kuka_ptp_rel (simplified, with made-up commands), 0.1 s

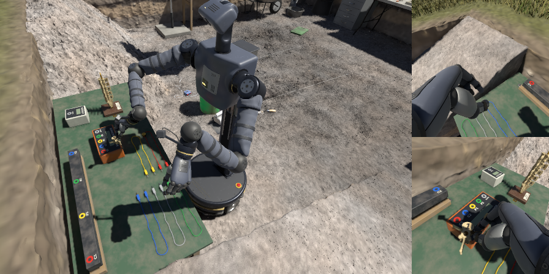R joints 66 35 -89 100 30 -102 156, 578 -218 921, 42 6 -90, 14 -99 0, 0, tips 15 40 124, 18 54 125, 7 45 63, -10 42 56, -22 42 51. L joints 41 28 -9 110 9 -108 78, 608 331 1127, 44 -26 -86, -47 -88 3, 8, tips 15 -30 124, 16 -63 125, 6 -44 74, -10 -40 66, -21 -39 60. Torso joints 760. Base. Camera 783 726 1831, -46 -51 -72, -77 64 4

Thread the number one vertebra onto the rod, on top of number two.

R: PTP_REL {A1 1.42, A2 5.39, A3 0.56, A4 3.91, A5 0.69, A6 2.73, A7 -3.90}
L: GRIP(8.1)
